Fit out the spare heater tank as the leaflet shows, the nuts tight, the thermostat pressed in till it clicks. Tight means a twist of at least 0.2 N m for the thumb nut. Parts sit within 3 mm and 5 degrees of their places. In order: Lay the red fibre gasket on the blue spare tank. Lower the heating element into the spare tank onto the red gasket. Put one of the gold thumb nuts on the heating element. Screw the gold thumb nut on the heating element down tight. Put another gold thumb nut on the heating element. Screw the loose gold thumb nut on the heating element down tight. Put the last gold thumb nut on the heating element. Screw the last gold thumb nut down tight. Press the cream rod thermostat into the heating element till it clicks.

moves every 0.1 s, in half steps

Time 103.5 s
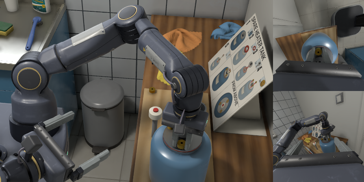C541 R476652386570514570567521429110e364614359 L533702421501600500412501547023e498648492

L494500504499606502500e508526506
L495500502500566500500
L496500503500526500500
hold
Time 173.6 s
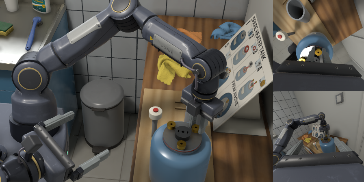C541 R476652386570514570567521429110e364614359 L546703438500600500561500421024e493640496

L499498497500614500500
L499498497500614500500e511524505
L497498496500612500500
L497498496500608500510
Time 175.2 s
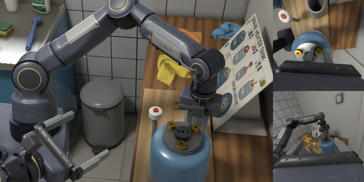C541 R476652386570514570567521429110e364614359 L546703439500600500595500470030e492638495

L500498500500538500500
L501500498500586500495e513522506
L501500498500610500500
L501500498500616500495
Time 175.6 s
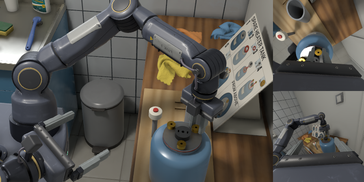C541 R476652386570514570567521429110e364614359 L546703438500600500561500421025e494641496

L499500497500614500500
L499500497500616500500
L497500496500616500500
L497500496500606500510e510522503
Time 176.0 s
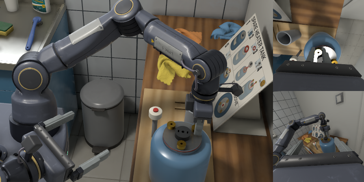C541 R476652386570514570567521429110e364614359 L547703438500600500482500402025e495644497

L496500498500572500506
L498500499500526500500
L499500502500464500500
L498498504500414500500
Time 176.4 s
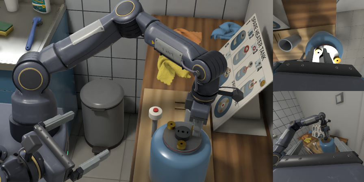C541 R476652386570514570567521429110e364614359 L547703438500600500480500402031e496646497

L497496505500390500500
L497498505500386500500
L498498504501386498500e492484498
L496498503500386500500
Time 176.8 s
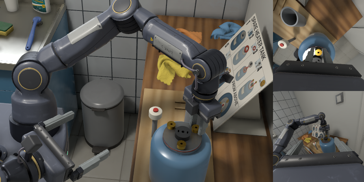C541 R476652386570514570567521429110e364614359 L546703438500600500559500419031e494642496

L494498504500386500500
L494498504500392500495
L495498502500426500500
L498498499500474500500
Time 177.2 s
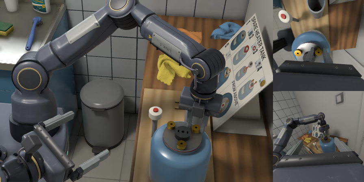C541 R476652386570514570567521429110e364614359 L546703439500600500595500470031e492638495

L500498500500538500500
L500500500500586500500
L501500498500610500495
L500500496500614500500e513526506
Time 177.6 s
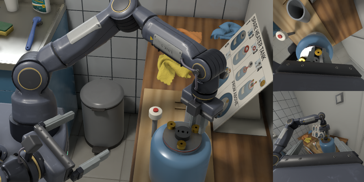C541 R476652386570514570567521429110e364614359 L546703438500600500560501420025e493640496

L500500496500616500500
L499500497500614500505
L497500496500616500500
L497500496500608500510
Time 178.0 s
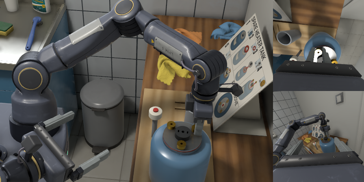C541 R476652386570514570567521429110e364614359 L547703438500600501482501402025e495645497

L496500498500574500505
L498498499500524500500
L499498502500462500500
L498498504500414500500e496494500
